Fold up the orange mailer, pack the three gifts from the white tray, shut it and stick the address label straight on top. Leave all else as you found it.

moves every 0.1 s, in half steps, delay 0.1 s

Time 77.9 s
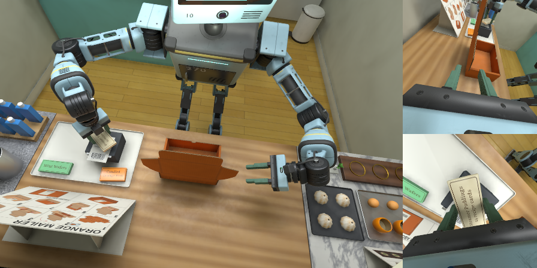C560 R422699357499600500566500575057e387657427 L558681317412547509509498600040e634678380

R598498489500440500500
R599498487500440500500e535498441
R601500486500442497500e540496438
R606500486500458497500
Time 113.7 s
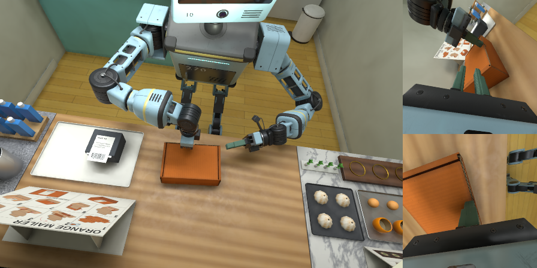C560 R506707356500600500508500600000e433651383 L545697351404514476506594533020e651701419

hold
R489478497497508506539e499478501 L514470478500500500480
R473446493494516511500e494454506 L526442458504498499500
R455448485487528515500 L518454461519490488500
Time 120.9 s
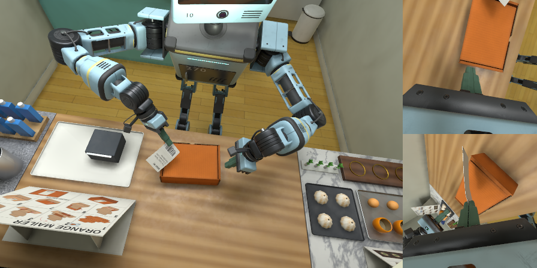C560 R491683346556573460447568550000e398637412 L543691329458591501502500600000e623670372

R542498518483454477500
R544496519483454477500
R541500519483456477500
R535518516486462480500
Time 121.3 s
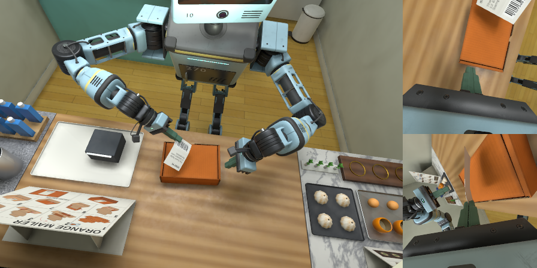C560 R499683349576559474446580526000e396648411 L543691329458591501502500600000e623670372

R528532515490470484500
R517524509493482490500
hold
hold
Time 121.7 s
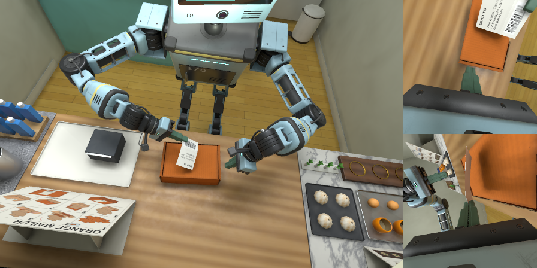C560 R505687352587548488453588507000e398661409 L543692329458591501502500600000e623670372

hold
hold
hold
hold
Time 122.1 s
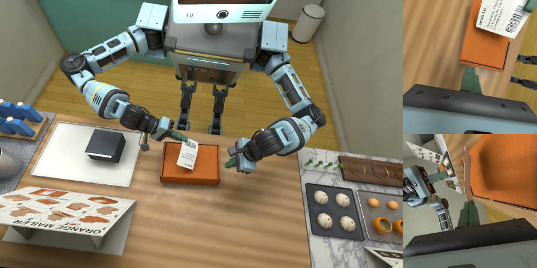C560 R505687352587548488453588507000e398661409 L543691329458591501502500600000e623670372

R499500501
hold
hold
hold
R500540497499494501500e506516494 L463506505501500504500
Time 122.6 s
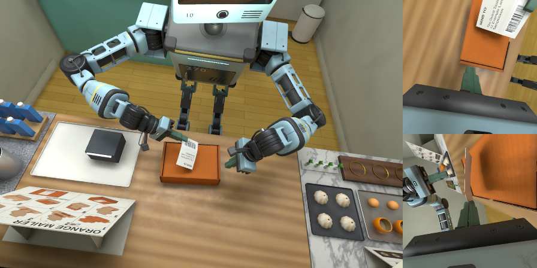C560 R505687353587548488453588507000e398661409 L543691329458591501502500600000e623670372

R499574496500492503500e511534492 L428510512501500507500
R499568496e510536496 L414512514501500507500
R499540499500498500500e504518499 L415510513500500508500
R501518501 L416512514498500510500
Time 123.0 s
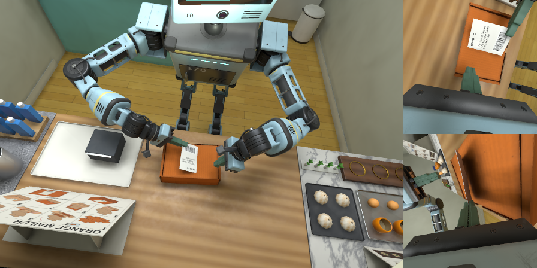C560 R504699352587549491451587506000e399666408 L530693331454589501502499600000e615672369

R501506501 L421516513500500508500
L442538509500500506500
L467562507
R500500500 L489554503500500503500
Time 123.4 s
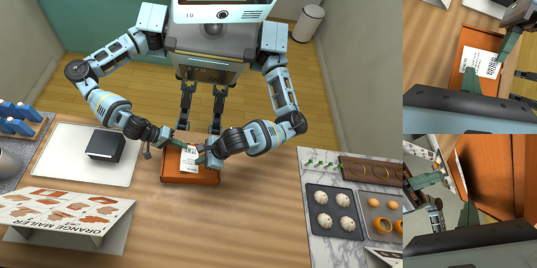C560 R504701352587549491451587505000e400667408 L513698333449586502502499600000e605676368

L497534500
L500524500
R500498500500500500526 L500522500
R500490500 L501518499
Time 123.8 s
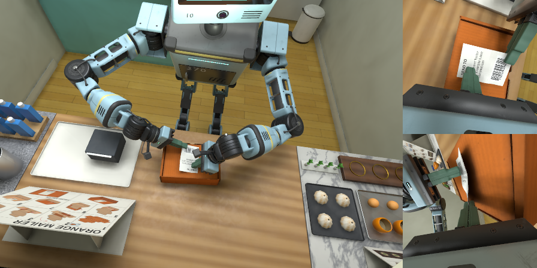C560 R504701352587549491451587505000e400667408 L512707334448585501502499600000e605681369

R500482500
R499486501
R493492501
R483490500
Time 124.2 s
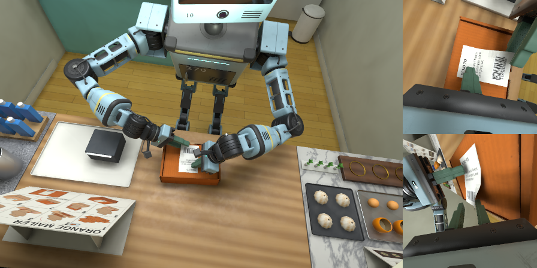C560 R505699352587549491451587505026e399666408 L512707334447585501502500600000e605681369

R473484501
R467482501
R462480501 L500514500
R442474503 L501500499
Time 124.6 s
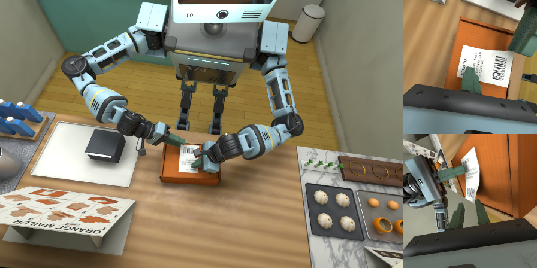C560 R499695353587549491451587505026e397665411 L512707334447585501502500600000e605681369

R422466506500500500524 L501486507500500492500
R415458507500500503500e468476550 L502488548499500462500
R419450509500500508500e475464541 L506502584498500438500
R421444510501500513500 L505520559498498452500
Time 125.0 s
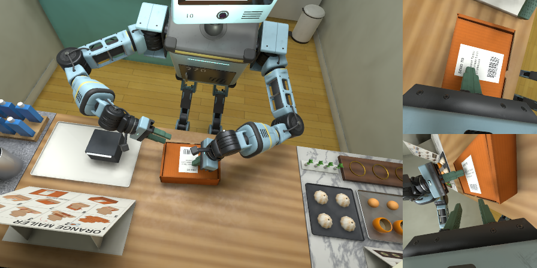C560 R484688354586550491450587505046e390662421 L512705338458591502502499600000e602677367

R429448507503500514500 L505530520
R460468502 L504522501
R487490498 L504514499
L504498499
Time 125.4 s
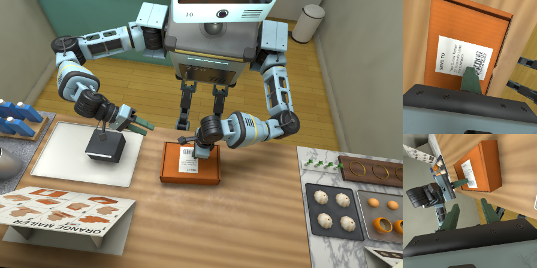C560 R470678356582557491443582506050e387656427 L512708346477597500501500600000e597673366

L500484500500500494500
R503500500 L472484500500500483500
L449498499500500472500
L459518501499500479500
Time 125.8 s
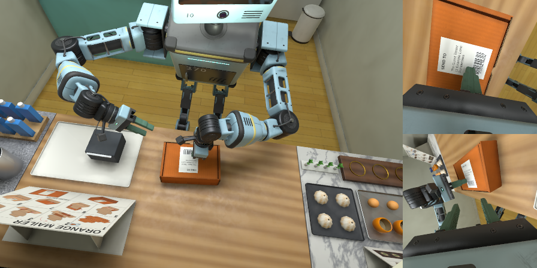C560 R470678355582557491443582506050e387656427 L510706346483599501501499600000e591670365

L487528501
L503522500
L503512500
L504498499
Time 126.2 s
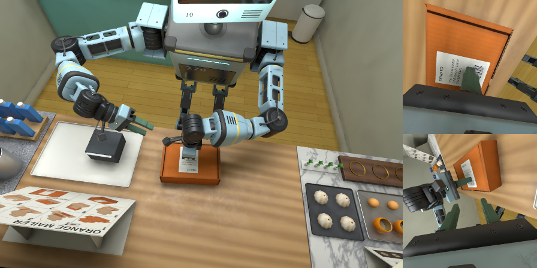C560 R470678356582557491443582506050e387656427 L504708346492600500501500600000e582669364

L504482493
L502480456500500500500
L498494424
L498518443
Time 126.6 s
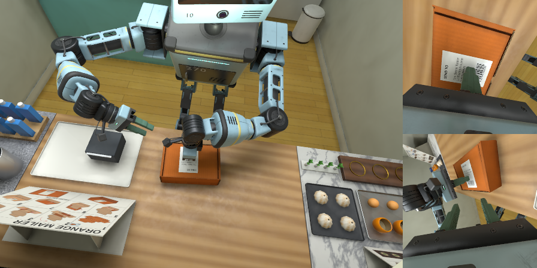C560 R470678355582557491443582506050e387656427 L505706342493600500501500600000e581666364

L499530479
L500522497
L500514500
L500500500
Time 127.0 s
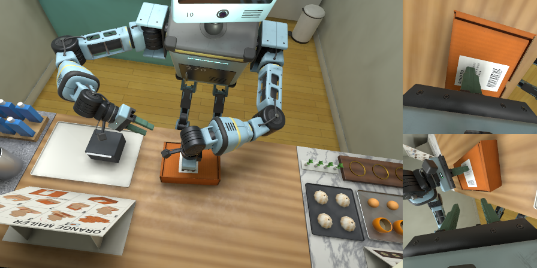C560 R470677356582557491443582506050e387656427 L505708334493600500502500600000e579666364

L506484500
L530482499
L551496501
L540518501
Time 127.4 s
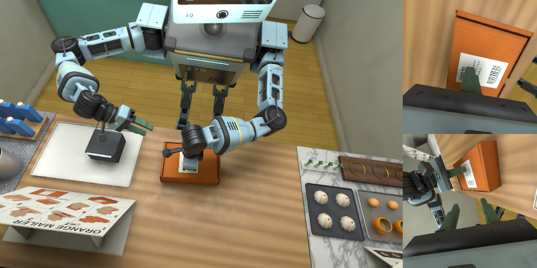C560 R469678355582557491444582506050e387656427 L507706334493600500501500600000e581665364

L513530499
L499522501
L497514500
L497488500
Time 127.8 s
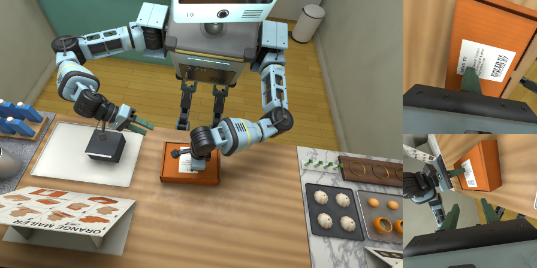C560 R470677356582557491443582506050e387656427 L513708334493600500501500600000e587667364

L504460501501500501540
L538438513501500507540
L573436526500500514540
L592438531500500517540e619476510
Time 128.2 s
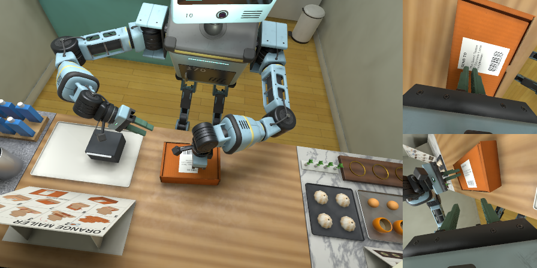C560 R469678355582557491444582506050e387656427 L514703335492600500502500600008e591664364

L593440532503500517540e616472519
L590438532503500517540
L583442531503500514540
L552464519503500509538
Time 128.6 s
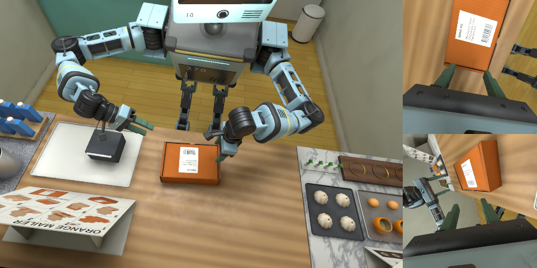C560 R470678355582557491444582506050e387656427 L536687342478598500501500600073e616660368

L517488506
hold
hold
hold
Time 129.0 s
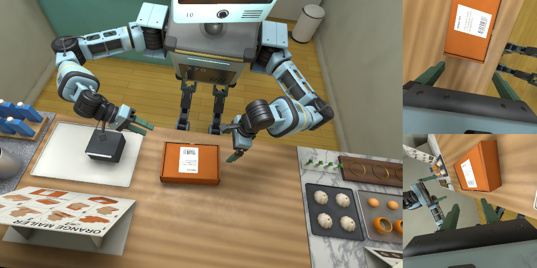C560 R470678355582557491443582506050e387656427 L542682344474597501501500600110e623659370

L501500501
hold
hold
hold
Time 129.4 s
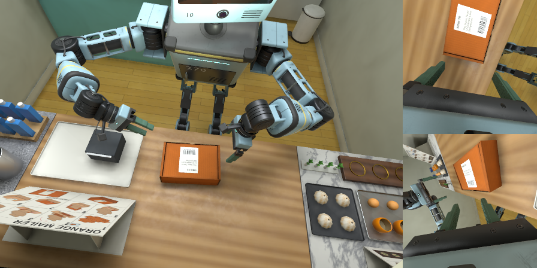C560 R470678355582557491443582506050e387656427 L542682345474597501501499600110e623659370

hold
hold
hold
hold
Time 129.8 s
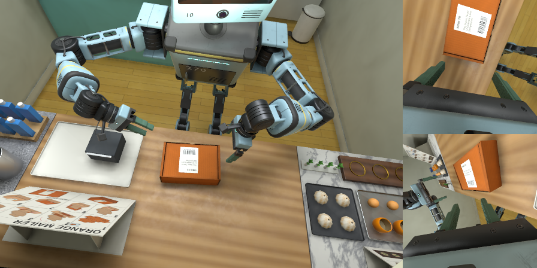C560 R470678355582557491443582506050e387656427 L542682345474597501501499600110e623659370

hold
hold
hold
hold
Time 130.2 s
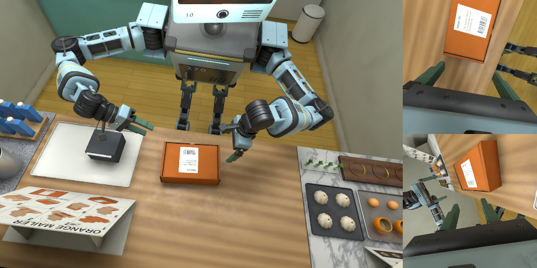C560 R470678355582557491443582506050e387656427 L542682345474597501501499600110e623659370

done
